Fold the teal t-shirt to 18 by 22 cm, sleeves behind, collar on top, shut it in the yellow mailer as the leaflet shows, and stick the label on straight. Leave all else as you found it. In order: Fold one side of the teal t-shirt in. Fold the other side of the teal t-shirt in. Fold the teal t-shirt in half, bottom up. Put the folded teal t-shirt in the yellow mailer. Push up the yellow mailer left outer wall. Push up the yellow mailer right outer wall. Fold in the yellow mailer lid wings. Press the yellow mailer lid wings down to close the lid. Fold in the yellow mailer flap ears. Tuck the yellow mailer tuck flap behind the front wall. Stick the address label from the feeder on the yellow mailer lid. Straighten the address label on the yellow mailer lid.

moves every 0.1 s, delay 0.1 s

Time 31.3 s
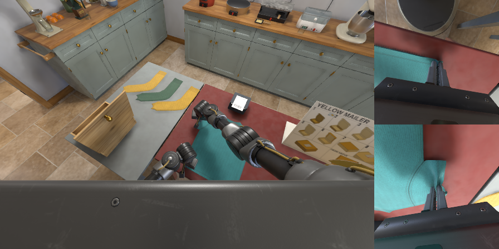C560 R522704377503597526401499515004e552620300 L499705300500600500412500547003e444642248 E500560

R504485499501503503500 L502494499502500501500
R504481498501503504500 L502492499502500501500
R505481495501503504500 L502492498502500502500
R508480496502503504500 L503492498502500502500
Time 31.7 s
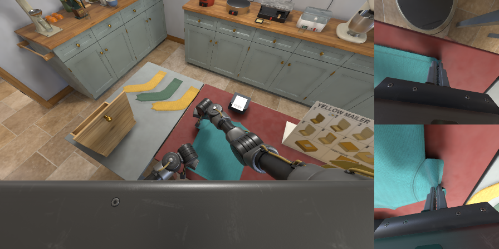C560 R523697376499596527402494519004e558625294 L500702299498600503412496547003e441642249 E500560

R510480495502503505500 L504492498503500502500
R512481494501503505500 L505491498503500502500
R515481492501503505500 L506492497503500502500
R516482490501504506500 L507492496503500502500
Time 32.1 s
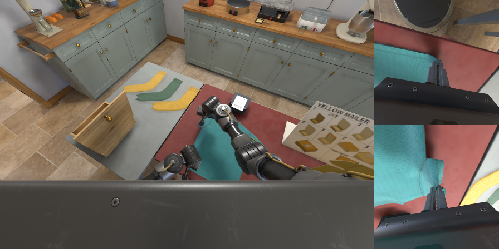C560 R528689373493595529404486523004e561630286 L502699298495600507412492547003e440642251 E500560

R519483489502504506500 L508493495503500502500
R521485489502504506500 L509493495503500502500
R523488488501504505500 L509495495503500502500
R524490487501504505500 L509496495503499503500
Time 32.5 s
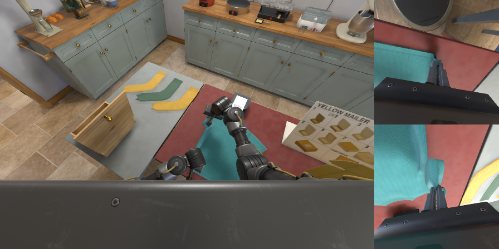C560 R537682369487594532407478528004e561635277 L505696297492599512412487546003e441641255 E500560

R524493486502503506500 L510497494503499503500
R525496486502504506500 L511497495503500502500
R526499486501504506500 L510499494503500502500
R526502486501504506500 L509500494503500502500
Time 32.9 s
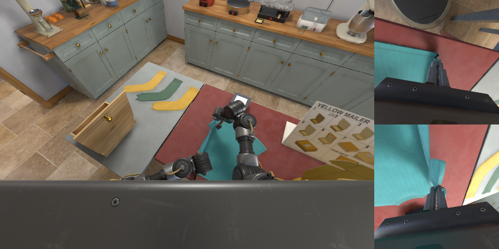C560 R546680364482592535410470532004e558637271 L509695295489598516412483545003e442641258 E500560

R525506486501504506500 L509502495503500502500
R524507487502504505500e492501494 L509503496503500502500
R522510488502504505500 L509503496503499502500
R522512488502504505500 L508503496503499503500
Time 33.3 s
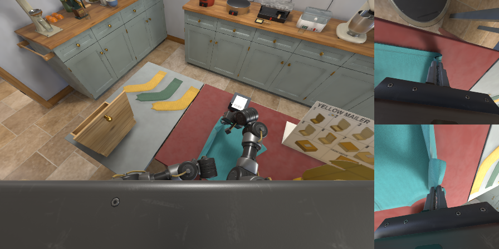C560 R558683357476589539415461536004e551638266 L513696292485597521413477543003e446639263 E500560

R519514489501504505500e506501497 L507504496503500503500
R516515491501504505500e510502497 L505506497503500502500
R514516493501503505500e510502497 L505506497503500502500
R512517493501503505500 L504506497503500502500
